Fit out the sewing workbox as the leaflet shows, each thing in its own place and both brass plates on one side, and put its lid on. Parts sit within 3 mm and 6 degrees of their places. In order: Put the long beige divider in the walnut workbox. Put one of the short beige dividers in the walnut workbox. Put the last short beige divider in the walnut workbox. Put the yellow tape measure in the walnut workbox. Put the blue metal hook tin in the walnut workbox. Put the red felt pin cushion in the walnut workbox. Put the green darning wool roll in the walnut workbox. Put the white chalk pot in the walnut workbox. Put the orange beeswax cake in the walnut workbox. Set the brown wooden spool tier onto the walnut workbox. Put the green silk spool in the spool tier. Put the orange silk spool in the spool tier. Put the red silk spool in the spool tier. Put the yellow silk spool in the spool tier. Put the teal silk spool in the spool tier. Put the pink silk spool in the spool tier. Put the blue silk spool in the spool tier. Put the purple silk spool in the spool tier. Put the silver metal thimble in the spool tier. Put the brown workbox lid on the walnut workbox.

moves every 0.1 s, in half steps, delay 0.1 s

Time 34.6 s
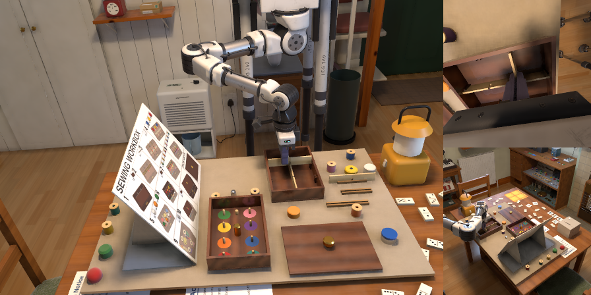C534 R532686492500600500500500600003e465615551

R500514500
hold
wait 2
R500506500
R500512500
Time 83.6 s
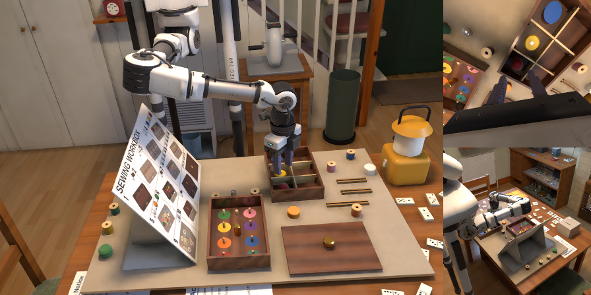C534 R527669465500600500570500571044e440590466

R500386500500492500500e492442512
R500388500500492500500e494442514
R500388500500492502500e494446514
R498392498502490502500e496452514
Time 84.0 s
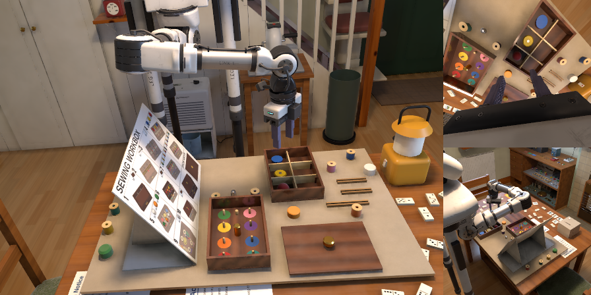C534 R527645465501600499566500575052e438578469

R494398498502490500500e494458514
R482410493500492500500e484464515
R468424487500494500500e473470517
R453444481500494502500
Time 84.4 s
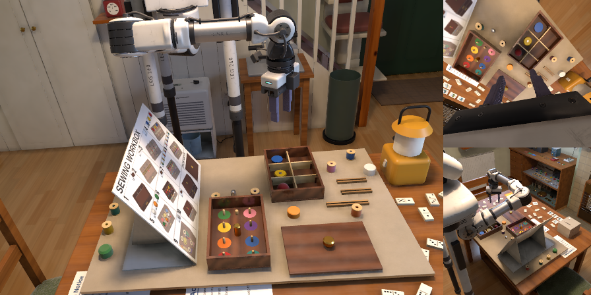C534 R525625464500600500561500579052e435568472

R439458474500492500500
R421476468500492500500
R407490463500492500500e425510528
R399498461500492502500e421512534
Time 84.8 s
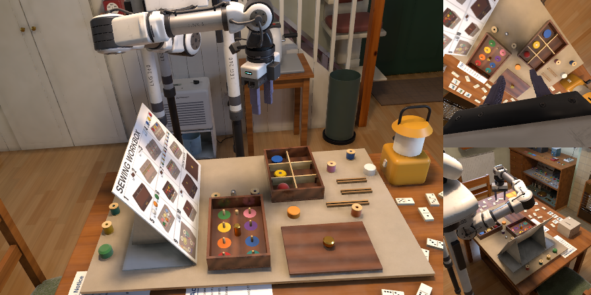C534 R511617458501600500557500582052e425567476

R395500459500490502500e423514536
R395500459500490500500e425520538
R395500459500490500500e431518540
R393500459500490502500e437520540
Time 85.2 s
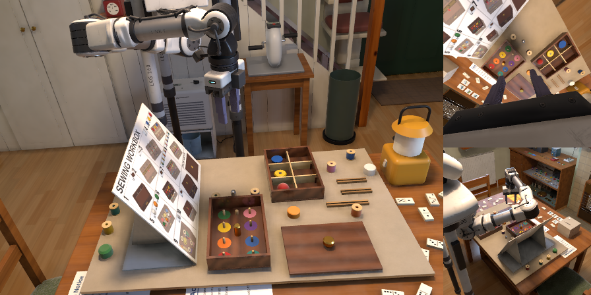C534 R489617450501600500551500586052e408570483

R393500457500490502500e443518540
R393502457500492500500e449520538
R395500457500492500500e453518539
R395500459500490502500e461514535
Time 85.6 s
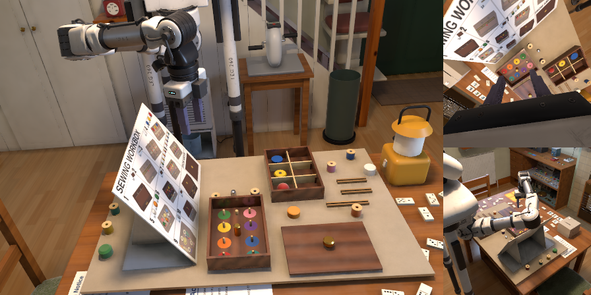C534 R467617441501600500545500589052e396574492

R393500459500490502500e465510535
R395502459500490500500
R393500459500492500500
R395500459500492502500e481492527
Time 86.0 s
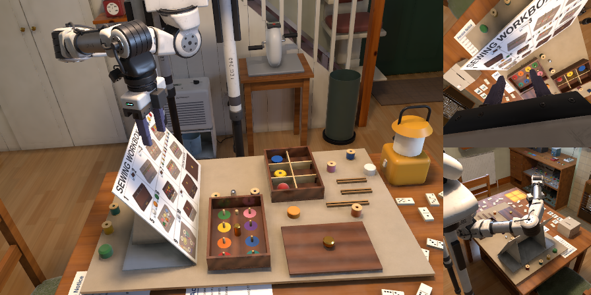C534 R445617433501600500538499593052e388578499

R395500459500490502500e487474528
R395500457498490502500e491484518
R395502459498490500500e492502510
R403510461500492500500e496510502
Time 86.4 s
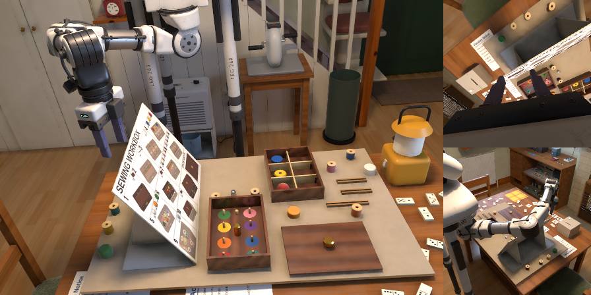C534 R423617424500600500531500595052e385576504

R413518465500492502500e498514498
R431534472498492502500e496522496
R447550478498494502500e494528498
R466570485500494500500e492538502
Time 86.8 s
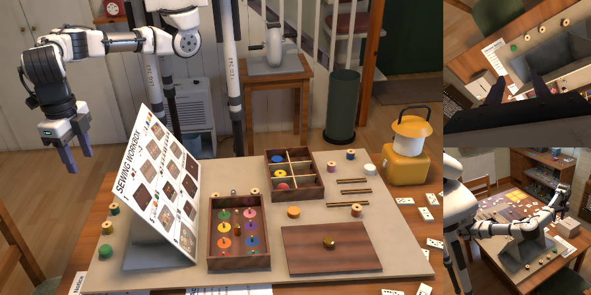C534 R406622417500600500526500597052e384579503

R480586491500492500500e492544498
R492602496500490502500e490550504
R498610500498490502500e490556502
R502614500498492500500e492558504
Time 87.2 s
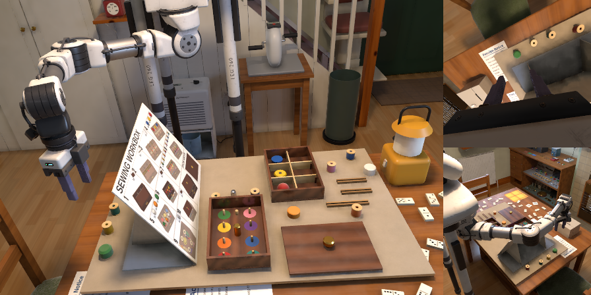C534 R402641416500600500520500598052e382588503

R502614500500492500500
R502614500500492500500
R502610500500494500500
R500602500
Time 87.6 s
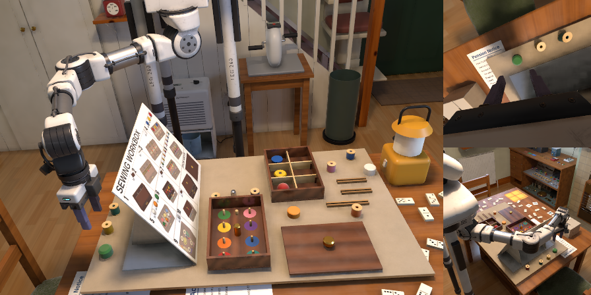C534 R402665416500600500514500599052e382600503

R500590500500498500500
R500566500
R500544500
R500520500
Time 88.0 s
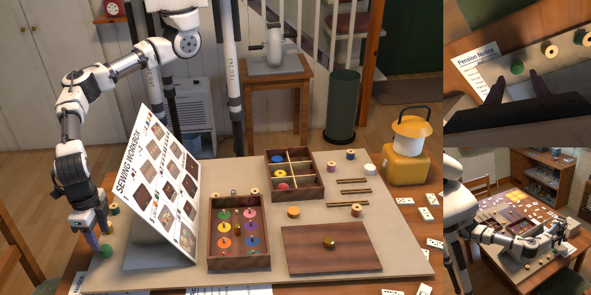C534 R402682416500600501513499599052e383611503

hold
hold
R500510500
R500522500
R500534500
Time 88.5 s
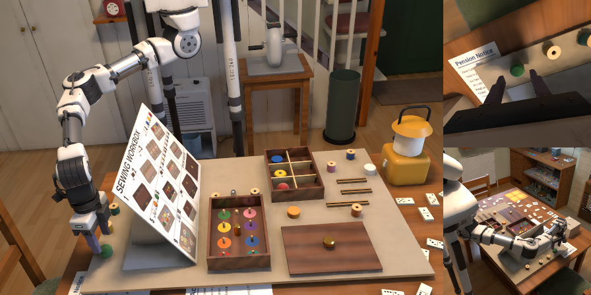C534 R402684416500600500513500599052e383613503

R500538500e506514498
R500534502e504510500
R500522500
R500512500
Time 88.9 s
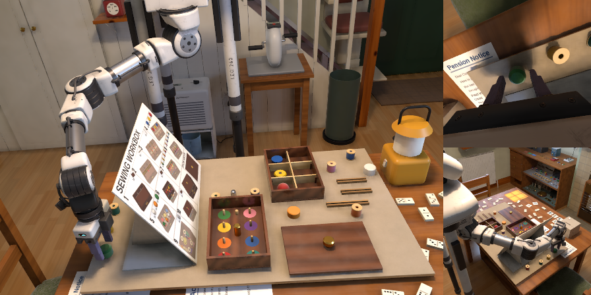C534 R402690416500600501513499599052e384616503

R500504500
hold
R500500500498500500495
hold
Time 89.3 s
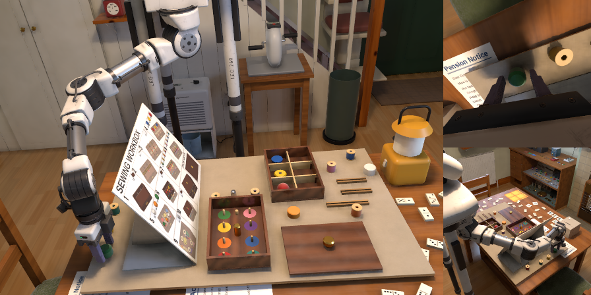C534 R402692416500600500513500599052e385617503

R500500500500500500500
hold
R500500500500500500495
hold
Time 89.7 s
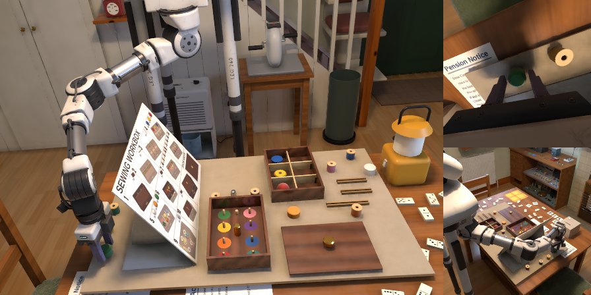C534 R402693416500600500513500599047e384617503

R500500500500500500495
hold
R500500500500500500495
hold
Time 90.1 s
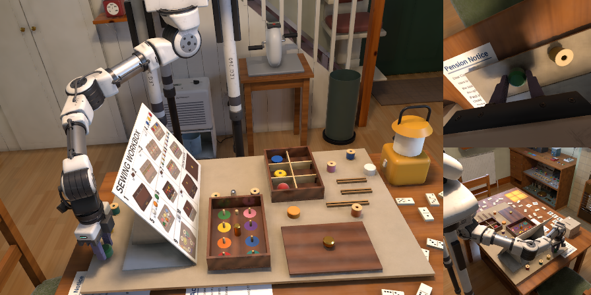C534 R402693416500600500513500599037e384617503

R500500500500500500495
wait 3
R500480500
R500458500
R500426500
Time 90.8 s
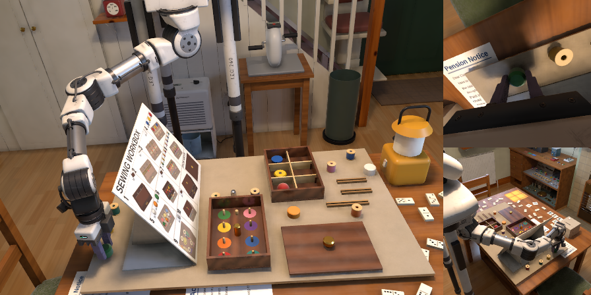C534 R402691416500600500513500599035e384616503

R500406500500502500500e488450504
R498390500500504500500e490442500
R498386500500504500500e492442502
R500386500502506500500e496444502
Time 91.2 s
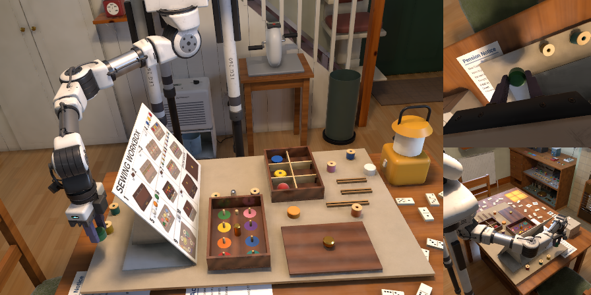C534 R402673416500600499514501599035e382607504

R500386500502508500500
R500384500500508500500e502438496
R500386500500508500500e504438498
R502388500500510500500e508444494
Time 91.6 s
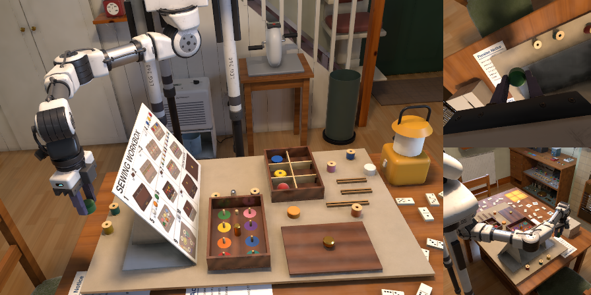C534 R402649416500600500519500598035e381595504

R506394500500510498500e510448494
R516408506500508500500e510454494
R528422511502506500500e510458498
R547442517502506500500
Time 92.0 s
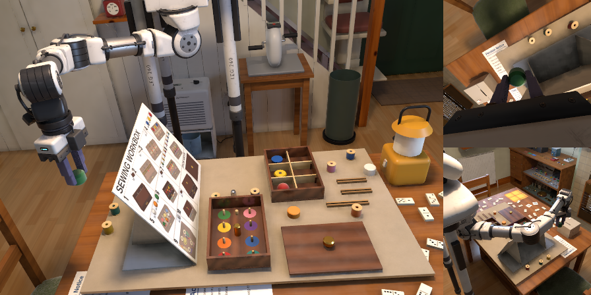C534 R403627416500600499526501597035e383584503

R563458522500506500500
R581476527500506500500
R593488531500508500500e506488496
R603496535500508498500e510486490
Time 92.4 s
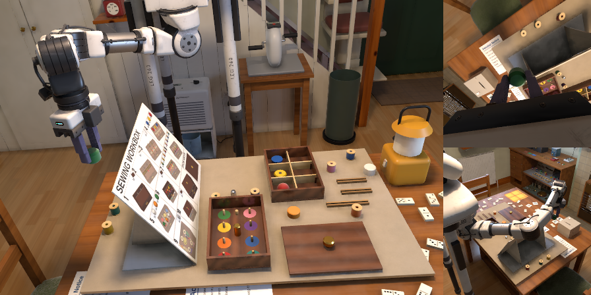C534 R416617421499600500530501595035e384579503

R607500537500508498500e512488488
R609500537502510498500e519494479
R609500537502510500500e523492475
R609500537500508500500e529486471
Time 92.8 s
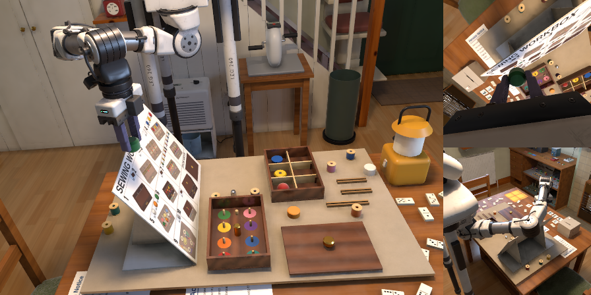C534 R435617427500600499535501594035e387577500

R609500537500508498500e531486471
R609500537500510498500e537488465
R609500537500510498500e543486461
R609500537500508500500e547484461
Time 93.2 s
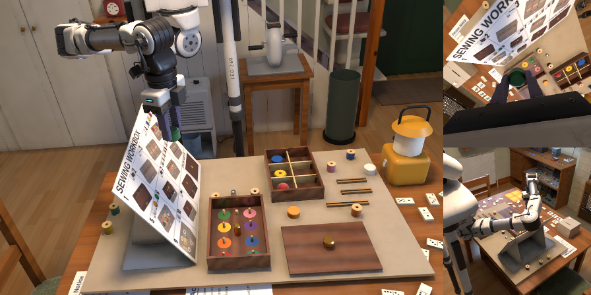C534 R461617436500600500542501591035e394574494

R609500537500508500500e555482460
R609500537502508498500e559484460
R609500537502508498500e565484460
R609500537500508500500e571484460
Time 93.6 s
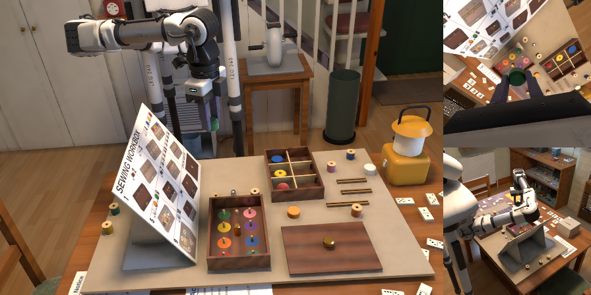C534 R483617444500600500548500588035e405570486

R609500537500510500500e579484460
R609500537500510498500e579486464
R609500537500508498500e585486469
R609500537500508498500e589486473
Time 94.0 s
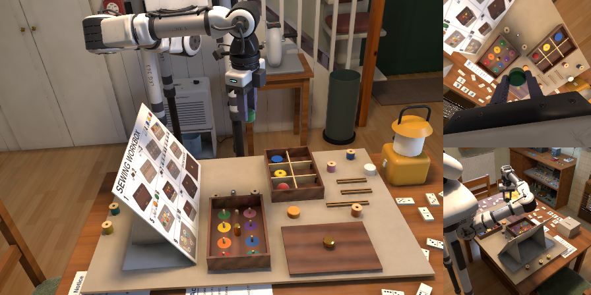C534 R506617451499600500554500584035e421567478

R609500537500508500500e593494473
R605504535500508500500e595520469
R599510533500508500500e591528473
R585524529500508498500e577522482
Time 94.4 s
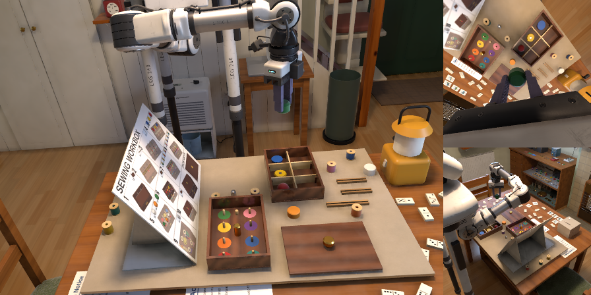C534 R529617459499600500559500581035e440566472

R569538524498508498500
R547558517498506498500
R530574511500506500500
R516592504500508500500e512542488
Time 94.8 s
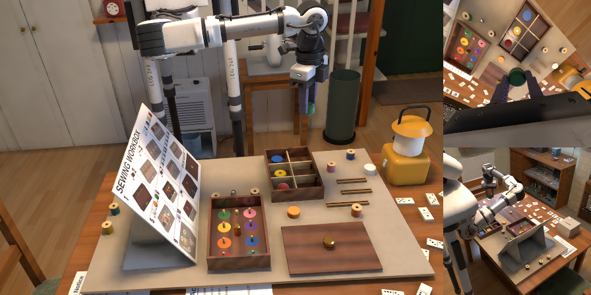C534 R544625464500600500563500578035e454571469

R506606502500508500500e504542490
R500612502500508498500e500548490
R498612500500508498500e500554490
R500614500500506500500e506558490
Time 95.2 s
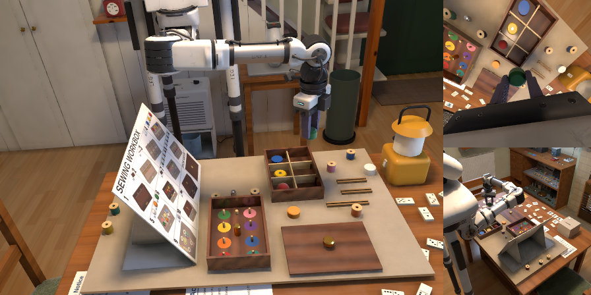C534 R546646465500600500567500574035e456581466

R500614500500506500500e508558492
R500604500e506550496
R500590500e504544498
R500566500e506538496
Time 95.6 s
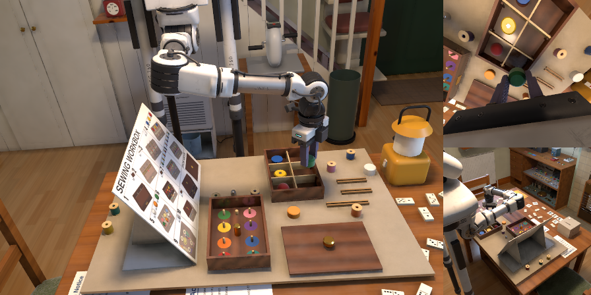C534 R546669465500600500570500571035e458592465

R500542500e504524498
R500522500e502512500
Re500502500
hold
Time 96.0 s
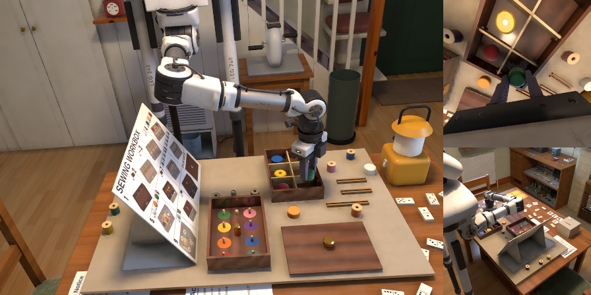C534 R546680465500600500570500571035e459598465

hold
R500514502
R500530502
R500544502
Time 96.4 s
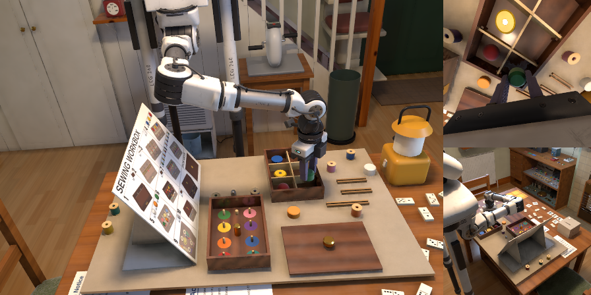C534 R546681465500600500570500571035e459598465

R500546500500502500500
R500538500e506518500
R500526500e504506500
R500512500
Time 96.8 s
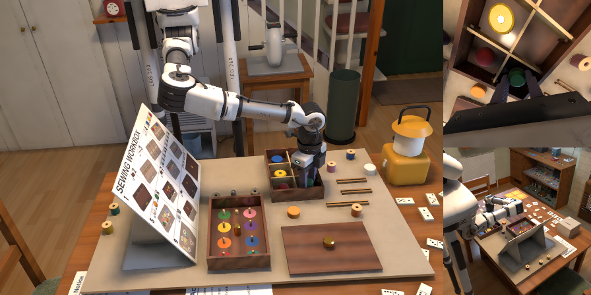C534 R546690465500600500571500571035e460603465

hold
hold
hold
R500500500500500500514
R500500500500500500507
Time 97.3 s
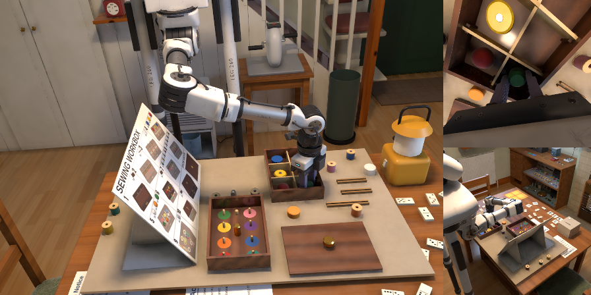C534 R546691465500600500571500570035e460604465

hold
hold
hold
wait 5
R500486500
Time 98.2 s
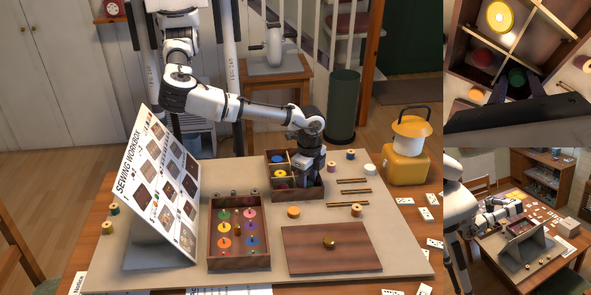C534 R546691465500600500571500570042e460604465

R500470500
R500448500
R500432500
R500428502
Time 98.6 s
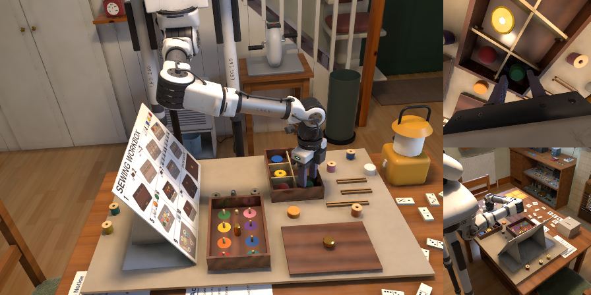C534 R546683465500600500571500570042e459601465

R500434506e494458500
R502452514
R501472520
R499496522
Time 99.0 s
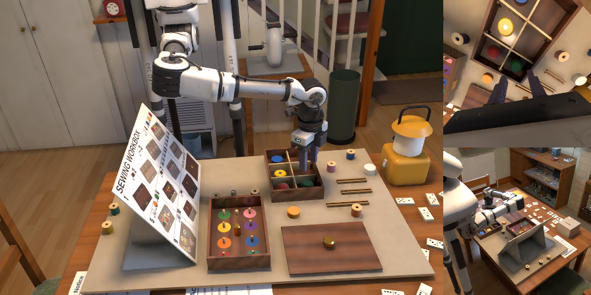C534 R546671467500600500571500570042e458593465

R499506518
R500508512
hold
hold
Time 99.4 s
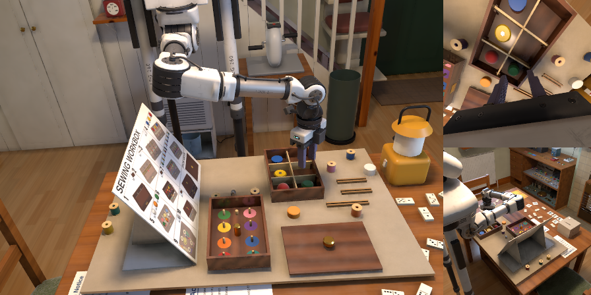C534 R546672470500600500571500570042e458593465

hold
R500496500 B499502500
B496507500
B491513500
B486521500
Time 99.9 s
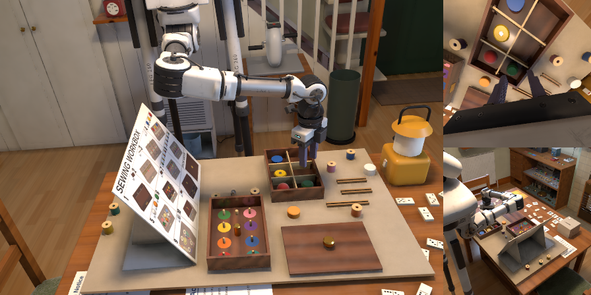C534 R547671471500600500571500570042e459593465

B481527500
B478533500
R502500500 B475537501
B473540501
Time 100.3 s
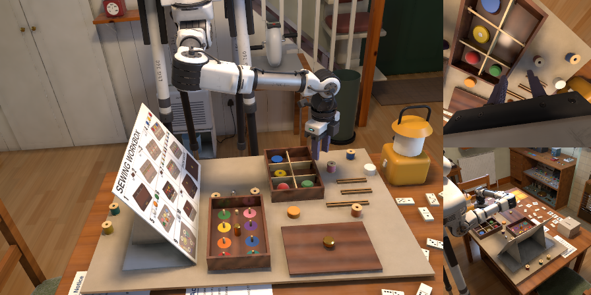C534 R559671479500600500571500570042e469593472

B472541500
B472541500
B473540500
B475538501
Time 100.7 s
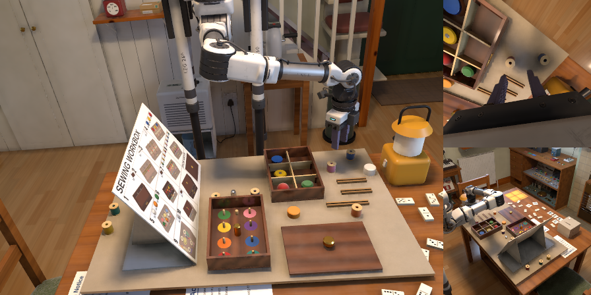C534 R577671491500600500571500571042e487593484

B477535500
B480530500
B484524500
B489517501
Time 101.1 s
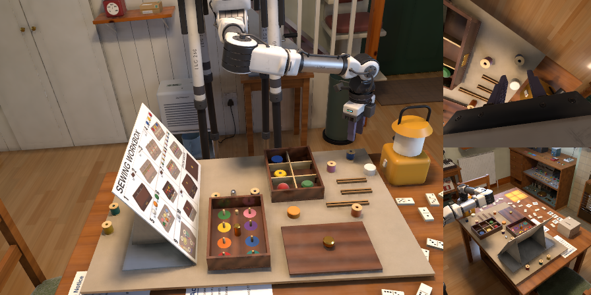C534 R591671501500600500571501571042e502593494

B493510500
hold
hold
hold
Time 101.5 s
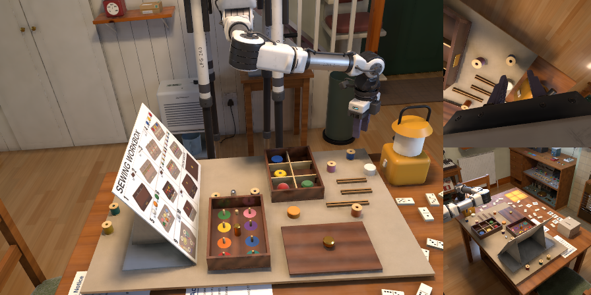C534 R594671503500600500571501571042e507593497

hold
hold
hold
hold
R502506486498488498510
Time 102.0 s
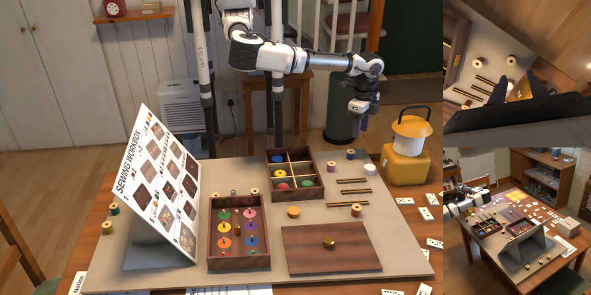C534 R594671503500600500571500571042e506593497

R503514472496474496500
R505522460494456492500
R505526456494444490500e484516499
R508530454494438488500
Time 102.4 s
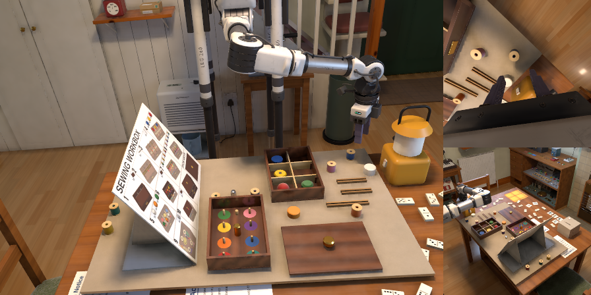C534 R595673499502600498561500579052e505595497

R508530452494436486500
R508528454496436486500e482526501
R507526456496440488500e488526502
R505522462498458492500e494520502
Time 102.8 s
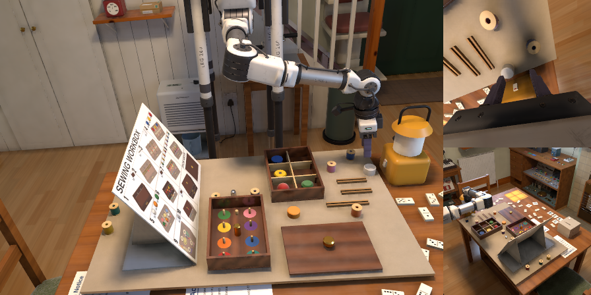C534 R596680488513599499515499599052e501601497

R503516472500480494500
R503506484500494498500
R502502494
hold
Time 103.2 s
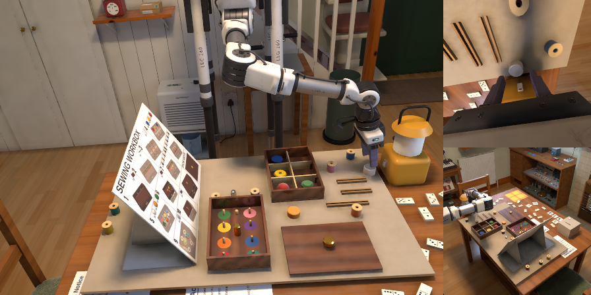C534 R597683482517598501496500600052e501604498

hold
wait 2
R500502500
R500504500
hold
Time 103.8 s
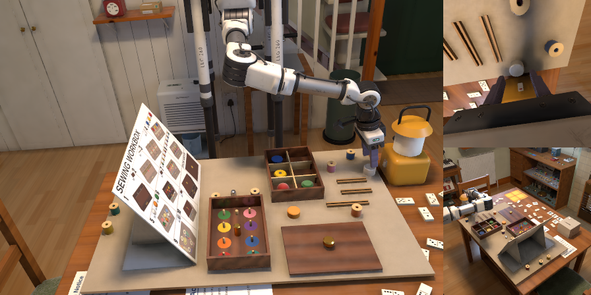C534 R597683482517599501496500600052e501604498

hold
hold
R500510500
R502522500
R504532500
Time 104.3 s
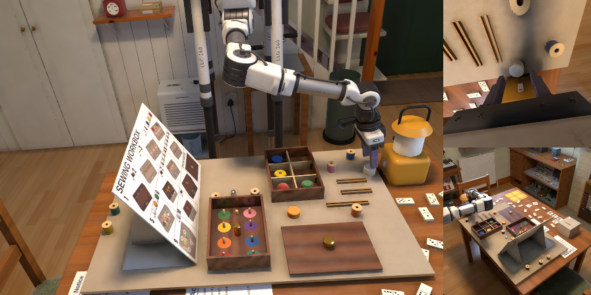C534 R597684482517599501496500600052e501605498

R504534498
R502530500
R500520500
R500510500
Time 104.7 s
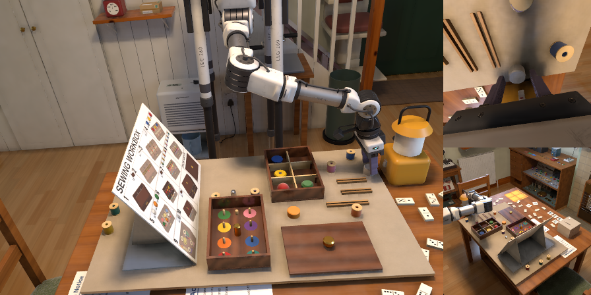C534 R598691482517599501496499600052e503609498

hold
hold
R500500500500500500495
hold
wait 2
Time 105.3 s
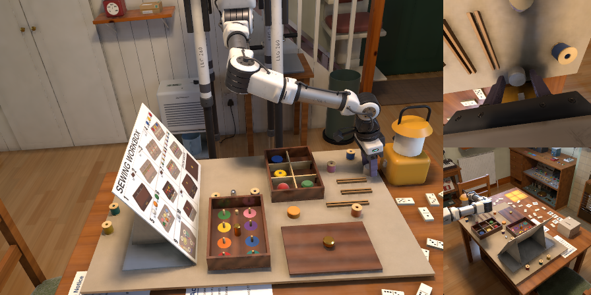C534 R598692482517599501496500600052e503610498

hold
R500500500500500500495
hold
R500500500500500500495
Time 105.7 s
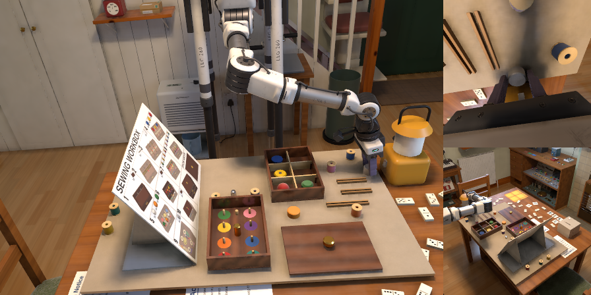C534 R598692482517599501496500600042e503610498

hold
R500500500500500500495
hold
R500500498500500500495
